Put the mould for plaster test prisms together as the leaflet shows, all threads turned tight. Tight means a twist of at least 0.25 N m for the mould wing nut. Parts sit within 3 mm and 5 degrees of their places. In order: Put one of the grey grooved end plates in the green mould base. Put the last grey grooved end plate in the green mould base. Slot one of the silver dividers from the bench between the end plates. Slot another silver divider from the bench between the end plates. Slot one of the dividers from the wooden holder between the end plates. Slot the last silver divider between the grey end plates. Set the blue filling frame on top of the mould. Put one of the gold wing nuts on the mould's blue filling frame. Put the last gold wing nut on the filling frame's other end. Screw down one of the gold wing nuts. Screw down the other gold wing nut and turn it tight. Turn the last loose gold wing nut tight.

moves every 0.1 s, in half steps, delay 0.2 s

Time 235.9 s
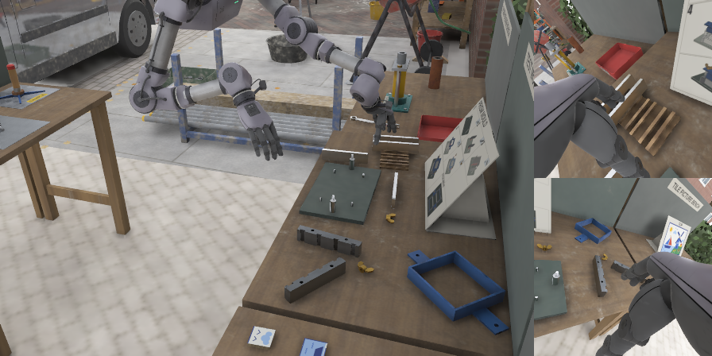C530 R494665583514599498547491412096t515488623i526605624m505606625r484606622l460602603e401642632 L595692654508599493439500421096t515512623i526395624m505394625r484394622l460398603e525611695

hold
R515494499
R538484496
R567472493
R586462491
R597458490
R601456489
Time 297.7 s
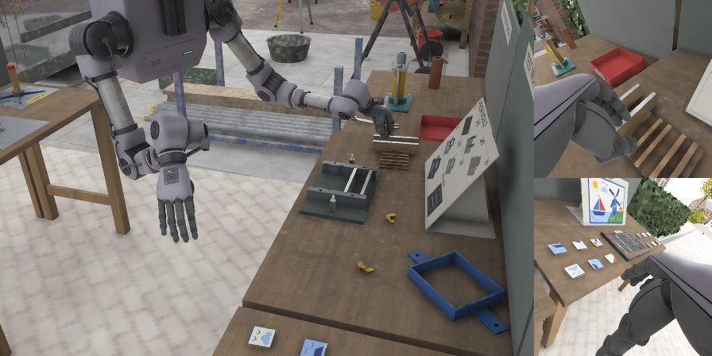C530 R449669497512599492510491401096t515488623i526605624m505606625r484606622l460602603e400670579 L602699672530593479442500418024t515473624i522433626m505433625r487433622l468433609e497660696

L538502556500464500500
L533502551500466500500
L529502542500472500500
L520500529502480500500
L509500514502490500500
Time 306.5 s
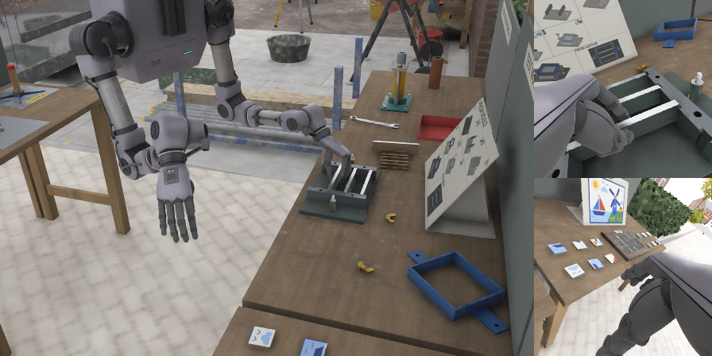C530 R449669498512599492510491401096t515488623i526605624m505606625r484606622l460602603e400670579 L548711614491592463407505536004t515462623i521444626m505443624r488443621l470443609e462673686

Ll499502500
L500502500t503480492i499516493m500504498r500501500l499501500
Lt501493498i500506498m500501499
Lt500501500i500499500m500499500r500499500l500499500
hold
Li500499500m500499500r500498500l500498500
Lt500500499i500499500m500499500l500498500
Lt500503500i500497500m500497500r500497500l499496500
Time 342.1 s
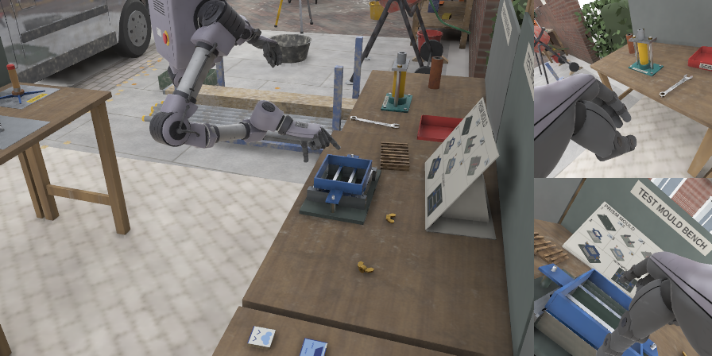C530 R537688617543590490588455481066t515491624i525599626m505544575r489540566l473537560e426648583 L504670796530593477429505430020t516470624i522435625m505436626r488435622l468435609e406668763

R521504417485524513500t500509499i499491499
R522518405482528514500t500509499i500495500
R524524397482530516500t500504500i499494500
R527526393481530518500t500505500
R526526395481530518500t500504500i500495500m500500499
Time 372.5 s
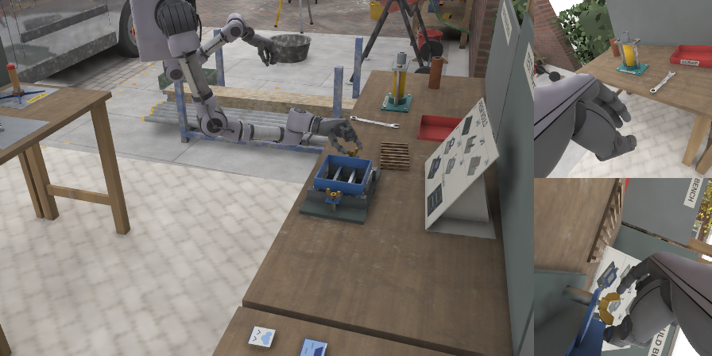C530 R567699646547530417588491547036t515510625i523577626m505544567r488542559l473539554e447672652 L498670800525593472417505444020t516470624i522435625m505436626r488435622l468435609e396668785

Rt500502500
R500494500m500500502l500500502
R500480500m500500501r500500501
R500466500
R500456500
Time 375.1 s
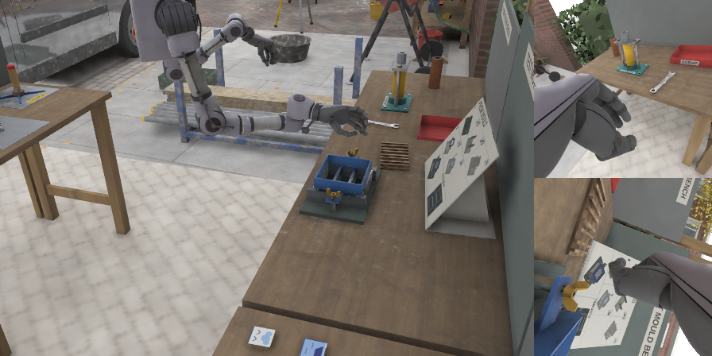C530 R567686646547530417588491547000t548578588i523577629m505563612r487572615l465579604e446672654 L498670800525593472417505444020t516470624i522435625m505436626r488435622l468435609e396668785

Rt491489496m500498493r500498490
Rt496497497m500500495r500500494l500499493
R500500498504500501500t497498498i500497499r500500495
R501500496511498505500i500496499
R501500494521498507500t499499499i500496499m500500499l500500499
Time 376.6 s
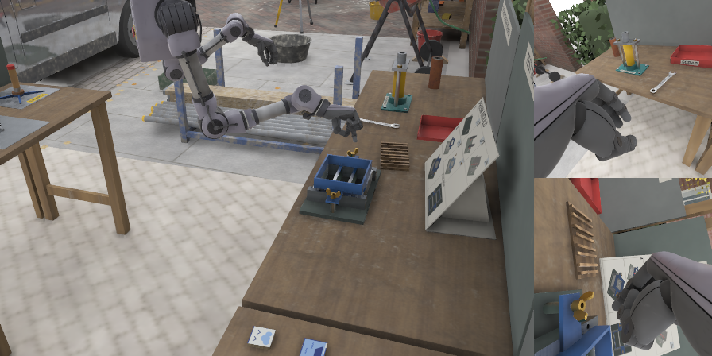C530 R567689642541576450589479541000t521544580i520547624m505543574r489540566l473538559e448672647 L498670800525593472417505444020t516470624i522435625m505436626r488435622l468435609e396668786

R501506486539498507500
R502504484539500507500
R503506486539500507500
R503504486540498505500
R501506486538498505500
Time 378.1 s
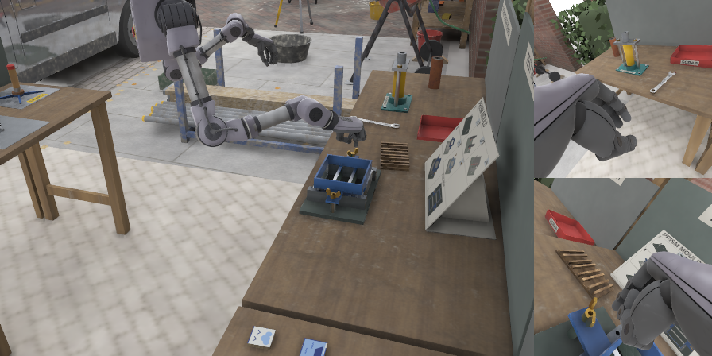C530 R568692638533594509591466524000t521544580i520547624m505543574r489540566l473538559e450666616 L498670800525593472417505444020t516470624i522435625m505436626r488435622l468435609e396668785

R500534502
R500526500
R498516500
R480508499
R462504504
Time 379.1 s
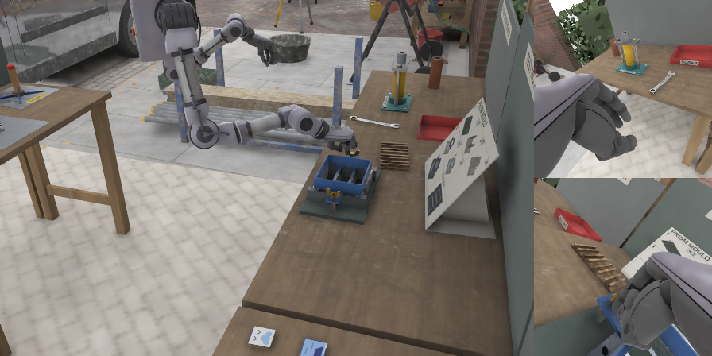C530 R561701643534594509590465525000t521544580i520546624m505543574r489540566l473538559e443669620 L498670800525593472417505444020t516470624i522435625m505436626r488435622l468435609e396668785

R554498506i500502501
R548498478i500505502
R532498458
R508500448
R483500449i500503501
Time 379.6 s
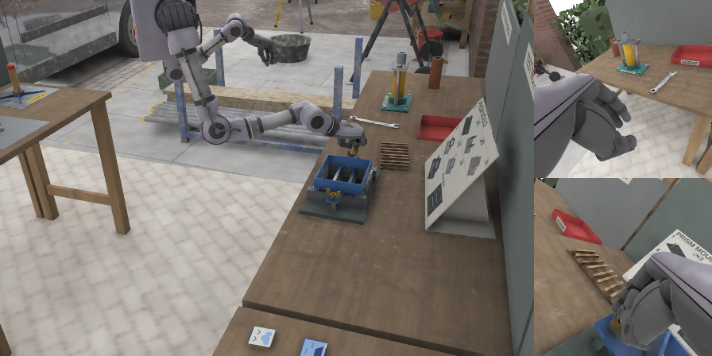C530 R571702646533594510590465525000t521544580i520545624m505543574r489540566l473538559e452669628 L498670801525593472417505444020t516470624i522435625m505436626r488435622l468435609e396668785

R459502466
R447502488
R449502515i500498499
R461504536i500497499
R486504550i500497499
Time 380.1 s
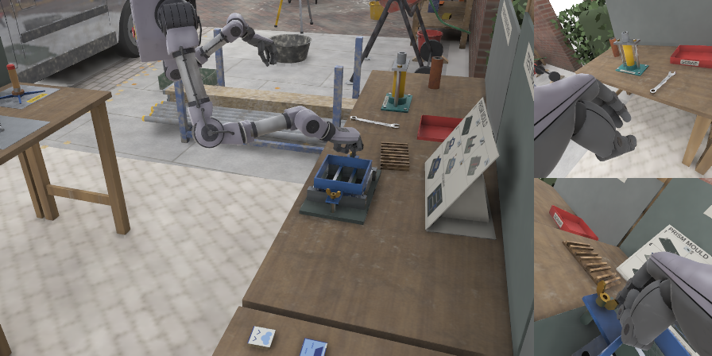C530 R565701638534594509590465525000t521544580i521551626m505543574r489540566l473538559e447668618 L498670800525593472417505444020t516470624i522435625m505436626r488435622l468435609e396668786

R510502554500500500500
R536498541i500501500
R550498522
R553496492i500502501
R544498469i500505502
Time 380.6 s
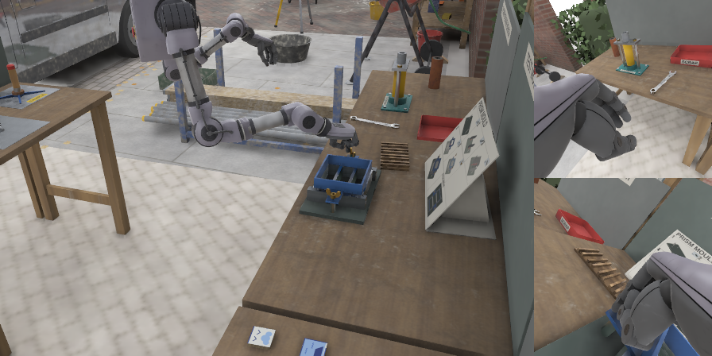C530 R565702648533594509591465525000t521544580i520543623m505543574r489540566l473538559e446671627 L498670801525593472417505444020t516470624i522435625m505436626r488435622l468435609e396668785

R520500451i500503501
R496500446i500504501
R469500456i500503501
R454500475i500502501
R449502500i500498500
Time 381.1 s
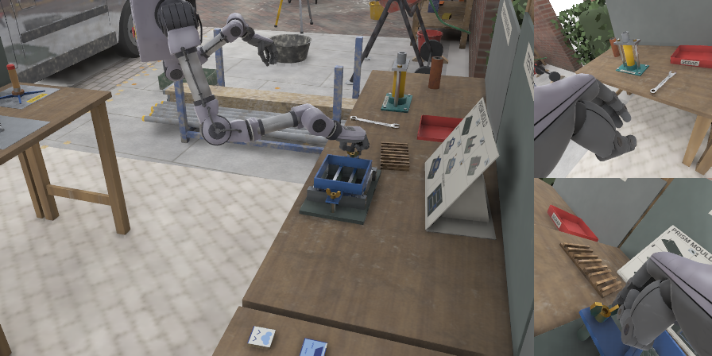C530 R571702641534594509590465525000t521544580i520548625m505543574r489540566l473538559e453668623 L498670801525593472417505444020t516470624i522435625m505436626r488435622l468435609e396668785

R453504524i500494498
R473504545i499493498
R496502554i499494498
R523500551
R543500535i500499500
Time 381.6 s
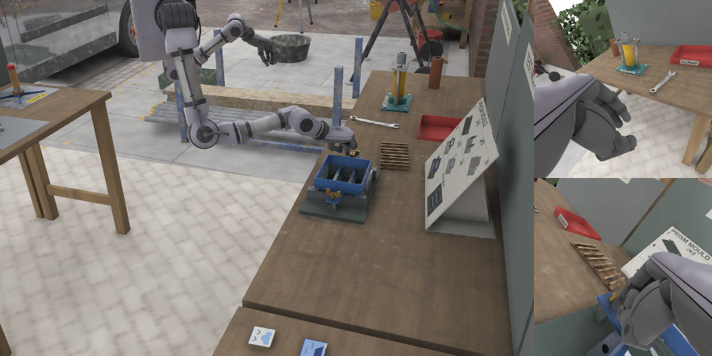C530 R561702643534594509590465525000t521544580i520547625m505543574r489540566l473538559e443669620 L498670800525593472417505444020t516470624i522435625m505436626r488435622l468435609e396668785

R554498506
R550498481i500503501
R532498460
R510500449
R483500451i500502501
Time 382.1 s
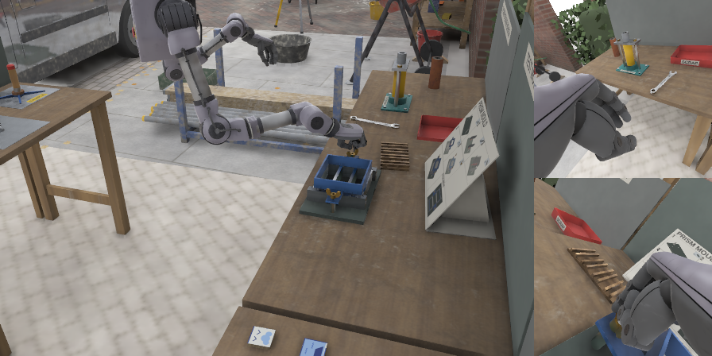C530 R571702646534594509590465525000t521544580i520544623m505543574r489540566l473538559e452669628 L498670801525593472417505444020t516470624i522435625m505436626r488435622l468435609e396668785

R462500460i500503501
R448502486i500503501
R446504510
R461504536
R482502549
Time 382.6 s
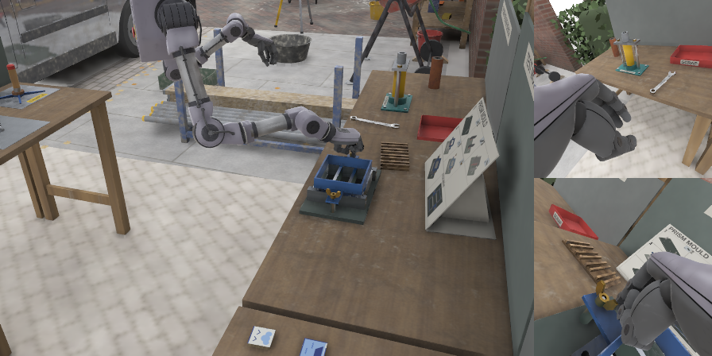C530 R565702638534594509590465525000t521544580i521549625m505543574r489540566l473538559e448668618 L498670800525592472417505444020t516470624i522435625m505436626r488435622l468435609e396668786

R513500552
R535498545i500502501
R549498520
R552498496
R542498469
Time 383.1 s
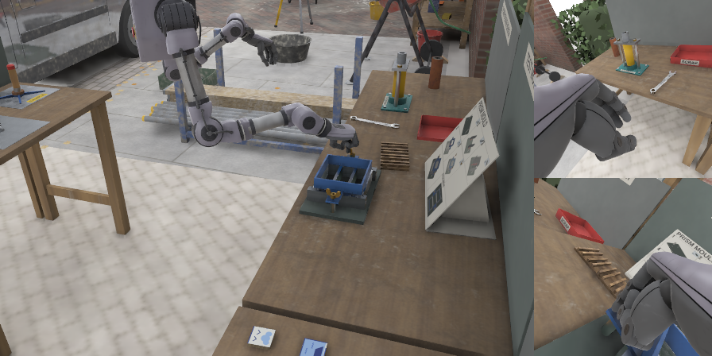C530 R565703648533594509590465525000t521544580i520544623m505543574r489540566l473538559e446671627 L498670800525593472417505444020t516470624i522435625m505436626r488435622l468435609e396668785

R523498452
R496500446i500504501
R474502455
R456502479i500501500
R452502501i500498500
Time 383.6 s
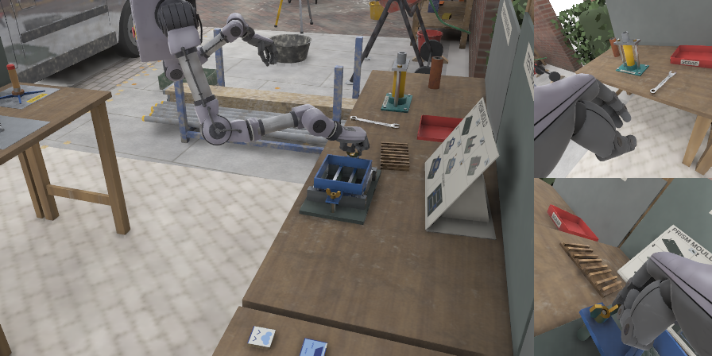C530 R571702640534594509590465525000t521544580i521550625m505543574r489540566l473538559e453668623 L498670800525592472417505444020t516470624i522435625m505436626r488435622l468435609e396668786

R467502509i500496499
Ri500494498
Ri499493498
Ri499493498
R498498501i499493497
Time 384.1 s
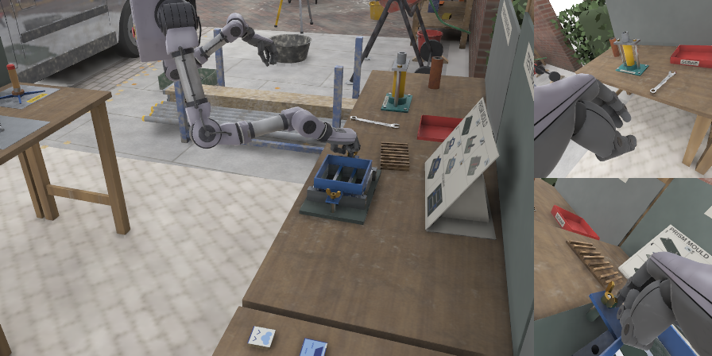C530 R564702639534594509590465525000t521544580i521552626m505543574r489540566l473538559e445668618 L498670800525593472417505444020t516470624i522435625m505436626r488435622l468435609e396668785

R498482501i500495498
R497462497500502500500i500497499
R493448486500506500500
R490448471500512500500
R485458449500520500500i500502501
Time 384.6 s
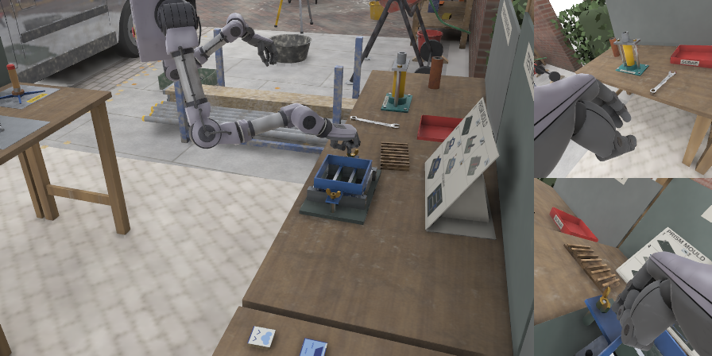C530 R563697639534594509591465524000t521544580i520544624m505543574r489540566l473538559e445668617 L498670800525593472417505444020t516470624i522435625m505436626r488435622l468435609e396668785

R479472433500526500500
R473486420500532502500
R471492413500536500500
R472494409500536500500
R473494412500536500500
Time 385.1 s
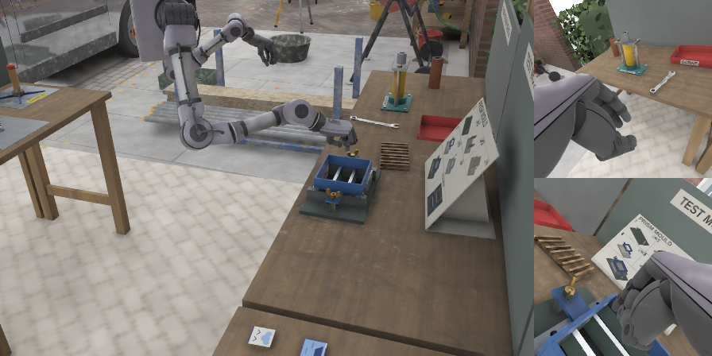C530 R559689625534594502594465507000t521544580i520546624m505543574r489540566l473538559e440663605 L498670800525593472417505444020t516470624i522435625m505436626r488435622l468435609e396668786

R473494412500536500500
R473494412500536500500
R471494411500536500500
R473496412500538500500
R477506421500534500500
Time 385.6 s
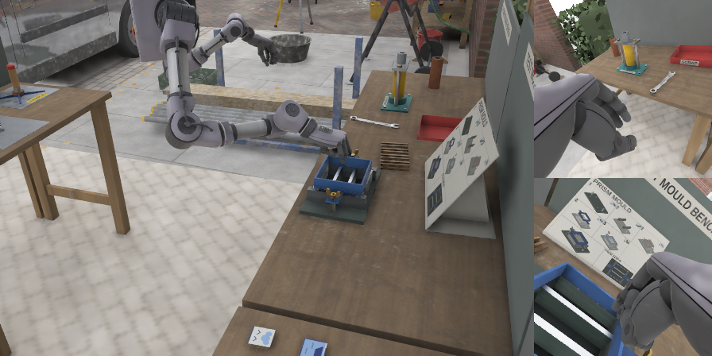C530 R551688600533594491590466474000t521544580i520546624m505543574r489540566l473538559e434652587 L498670800525592472417505444020t516470624i522435625m505436626r488435622l468435609e396668786

R480516434500528500500
R484526453500520500500
R490528471500512500500
R495522487
hold
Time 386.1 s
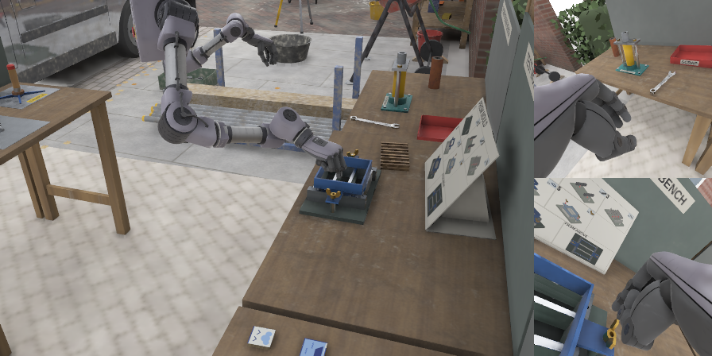C530 R545691582530594483581466453000t521544580i520546624m505543574r489540566l473538559e432642578 L498670800525593472417505444020t516470624i522435625m505436626r488435622l468435609e396668786

hold
hold
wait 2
R502516500500502500500
R502530500
R500538502
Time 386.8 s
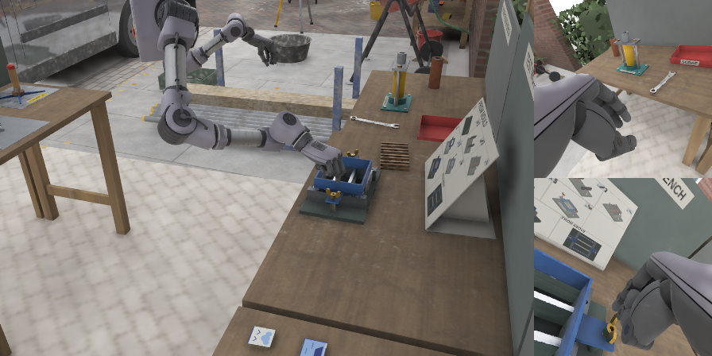C530 R545693581530594483581466453000t521544580i520546624m505543574r489540566l473538559e432644580 L498670800525593472417505444020t516470624i522435625m505436626r488435622l468435609e396668785

R500532500
R500524500
R503518497
R508510481
R513504462
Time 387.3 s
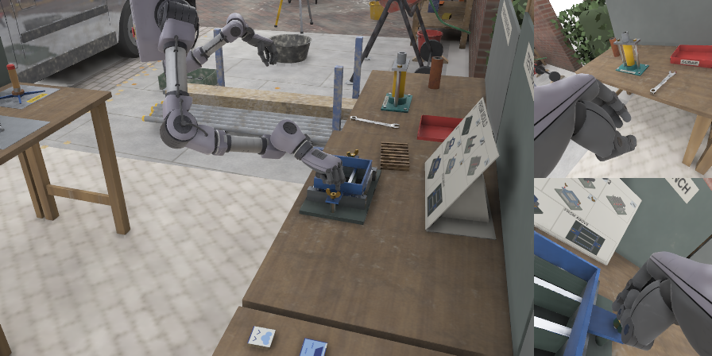C530 R545700581530594483581466452000t521544580i520546624m505543574r489540566l473538559e431651586 L498670800525593472417505444020t516470624i522435625m505436626r488435622l468435609e396668785

R500498455
R477498458
R454500475i500502501
R446502496
R453502524
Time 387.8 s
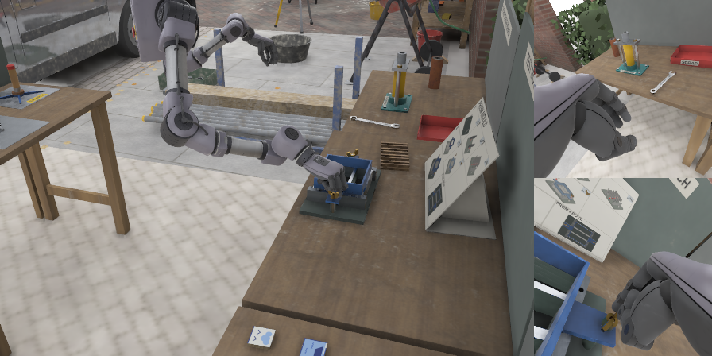C530 R545701574530594483581465452000t521544580i520546624m505543574r489540566l473538559e432646581 L498670801525593472417505444020t516470624i522435625m505436626r488435622l468435609e396668785

R470502542500500502500i500497499
R496502552i500497499
R519502550i500496499
R541500534i500496499
R555498513i500497499
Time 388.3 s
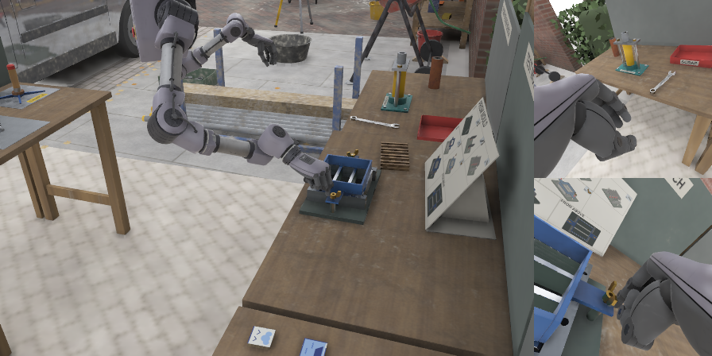C530 R536702579529594482581466452000t521544580i521551626m505543574r489540566l473538559e425644580 L498670800525593472417505444020t516470624i522435625m505436626r488435622l468435609e396668785

R553498484
R536498461
R510498449i500503501
R487500450i500504501
R462502462
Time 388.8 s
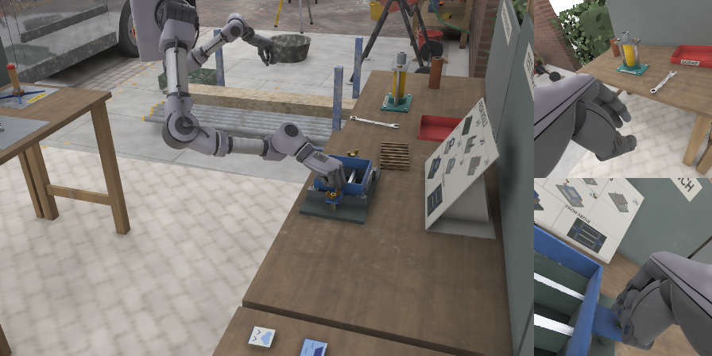C530 R547702580529594482581466452000t521544580i520543623m505543574r489540566l473538559e433651587 L498670801525593472417505444020t516470624i522435625m505436626r488435622l468435609e396668785

R449502482
R446502510i500503501
R457502533i500502501
R482502549i500502501
R506502553
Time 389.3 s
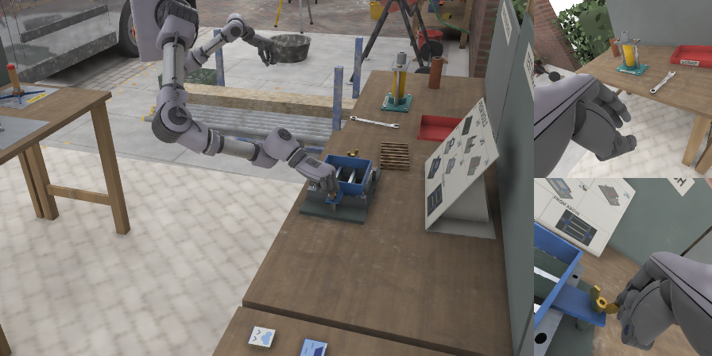C530 R539702573529594482581466452000t521544580i520547624m505543574r489540566l473538559e428641577 L498670800525592471417505444020t516470624i522435625m505436626r488435622l468435609e396668786

R533502543
R549500526
R554498498i500501500
R545498474
R525498453
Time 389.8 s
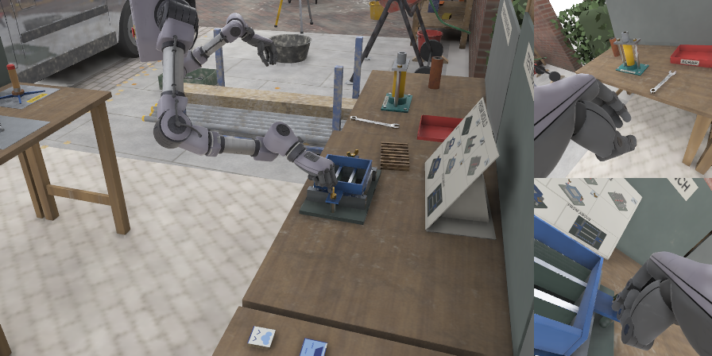C530 R540702583529594482581466452000t521544580i520547624m505543574r489540566l473538559e428651586 L498670800525593472417505444020t516470624i522435625m505436626r488435622l468435609e396668785

R502498447i500503501
R472500454i500503501
R454502469i500504501
R448502496i500504501
R452502522i500504502
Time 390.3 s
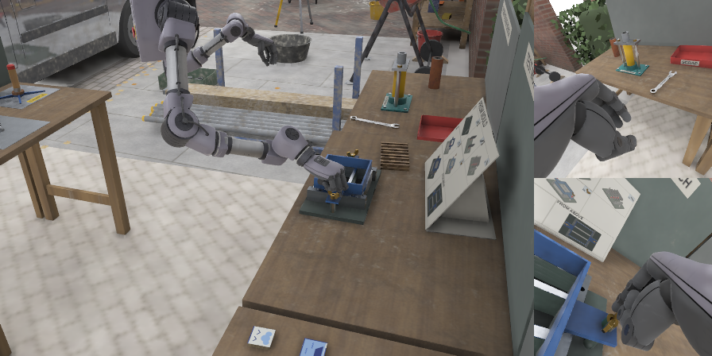C530 R545702574529594483581466452000t521544580i520545624m505543574r489540566l473538559e432646582 L498670801525593472417505444020t516470624i522435625m505436626r488435622l468435609e396668786

R469502544i500504501
R490504553i500501500
R519502550i500499500
R540500538i500498499
R555498513i500499500
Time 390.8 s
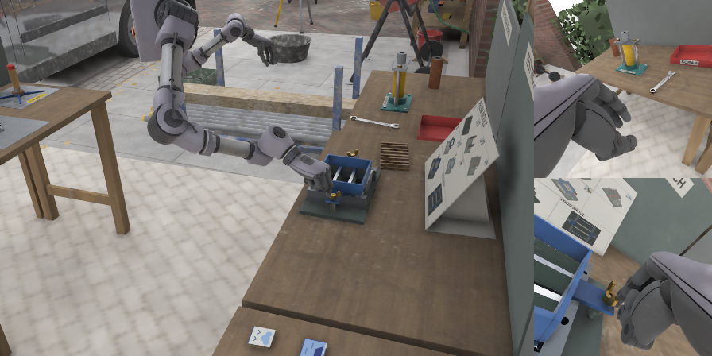C530 R536702579529594482581466452000t521544580i521553626m505543574r489540566l473538559e425644580 L498670800525593472417505444020t516470624i522435625m505436626r488435622l468435609e396668785

R555498486i500499500
R536498459i500499500
R512500447
R485500449i500503501
R464500461
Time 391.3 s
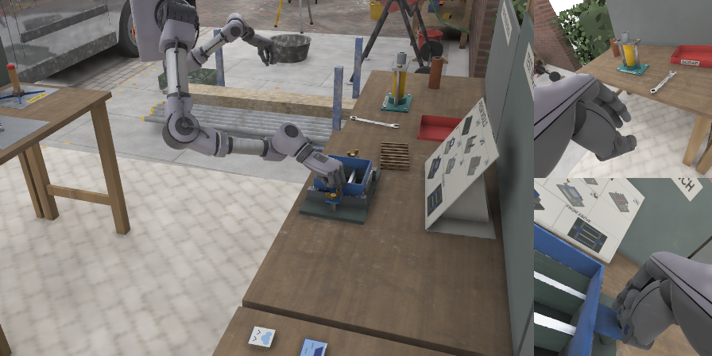C530 R547702580529594483581466452000t521544580i520545624m505543574r489540566l473538559e433652587 L498670801525593472417505444020t516470624i522435625m505436626r488435622l468435609e396668785

R450502484i500503501
R447502508
R459502534
R479502546
R506502553i500498499
